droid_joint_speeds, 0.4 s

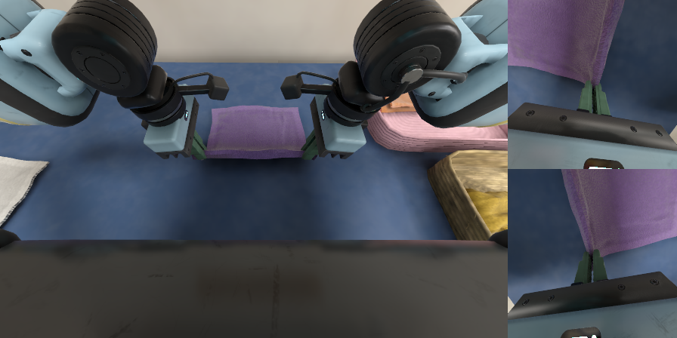R joints 125 41 -80 126 -86 89 -4, 419 -114 79, 7 15 -99, 100 -1 7, 5. L joints 127 40 -82 126 94 -88 -4, 419 113 78, 7 -14 -99, -100 -1 -7, 4. Torso joints 293. Base. Head 0 61. Camera 214 0 375, 48 0 -88, 0 -100 0

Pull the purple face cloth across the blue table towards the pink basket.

[-0.08, -0.06, -0.04, -0.22, 0.11, 0.04, -0.16, 0.94, -0.08, -0.06, -0.04, -0.21, 0.11, -0.04, -0.15, 1.00, 0.000, 0.000, 0.000, 0.000, 0.00, 0.00]
